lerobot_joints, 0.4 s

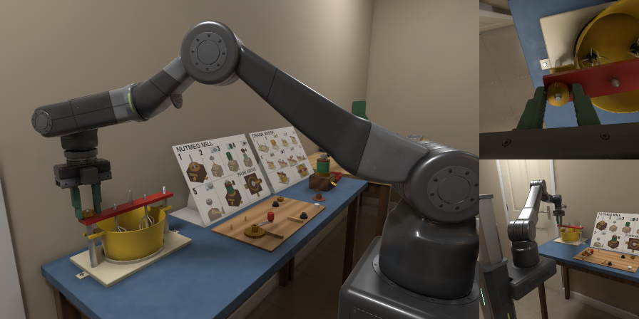R joints -28 68 33 0 79 -147, 734 279 163, 0 0 -100, -10 -99 0, 32. Torso joints 496. Base. Camera 33 582 434, 60 -77 -21, -79 -61 0
{"j1.pos": -27.6, "j2.pos": 67.7, "j3.pos": 33.1, "j4.pos": 0.0, "j5.pos": 78.9, "j6.pos": -146.5, "grip.pos": 29, "t1.pos": 495.5, "forward.pos": 0.0, "left.pos": 0.0, "turn_left.pos": 0.0}

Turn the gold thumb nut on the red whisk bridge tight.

{"j1.pos": -27.6, "j2.pos": 67.9, "j3.pos": 32.8, "j4.pos": 0.3, "j5.pos": 79.2, "j6.pos": -164.5, "grip.pos": 0, "t1.pos": 495.5, "forward.pos": 0.0, "left.pos": 0.0, "turn_left.pos": 0.0}
